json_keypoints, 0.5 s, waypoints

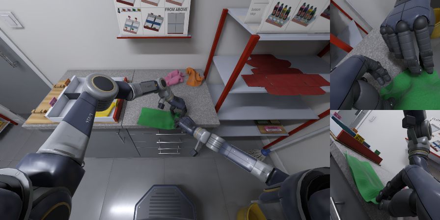R 473 -64 18, 46 45 -76, 51 56 65, 0, tips 12 37 126, 22 44 123, 6 48 124, -10 43 56, -22 41 51. L 555 -79 18, 0 0 -100, 12 99 0, 31, tips 15 -24 124, 24 -70 126, 6 -70 125, -10 -40 66, -21 -39 59. Base. Head 0 52. Camera 109 -1 635, 61 0 -79, 0 -100 0
{"right": {"points": [417.5, -118.9, 109.8, 467.8, -70.0, 12.0, 478.0, -58.7, 24.9], "thumb": [12.2, 37.3, 125.6], "index": [22.4, 44.0, 123.4], "middle": [5.6, 47.7, 123.7], "ring": [-9.8, 42.7, 56.0], "little": [-21.7, 41.5, 51.0]}, "left": {"points": [555.2, -78.4, 138.4, 558.3, -53.3, 18.3, 552.0, -104.3, 18.5], "thumb": [14.7, -23.7, 124.3], "index": [23.5, -70.0, 125.6], "middle": [6.4, -70.2, 125.3], "ring": [-10.0, -40.2, 66.0], "little": [-20.8, -39.3, 59.3]}, "base": [0.0, 0.0, 0.000], "head": [0.000, 0.908]}

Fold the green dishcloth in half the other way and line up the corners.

{"right": {"points": [417.5, -118.9, 109.8, 467.8, -70.0, 11.9, 478.1, -58.7, 24.9], "thumb": [19.9, 80.4, 103.0], "index": [17.6, 30.2, 115.8], "middle": [4.4, 31.6, 114.0], "ring": [-9.9, 43.0, 55.9], "little": [-21.2, 41.1, 51.3]}, "left": {"points": [555.1, -77.9, 132.4, 557.7, -56.4, 12.3, 552.3, -100.2, 12.5], "thumb": [15.3, -27.6, 123.8], "index": [23.5, -67.0, 125.0], "middle": [6.4, -67.2, 124.8], "ring": [-10.0, -39.7, 65.9], "little": [-20.5, -39.3, 59.3]}, "base": [-0.2, 0.0, 0.000]}
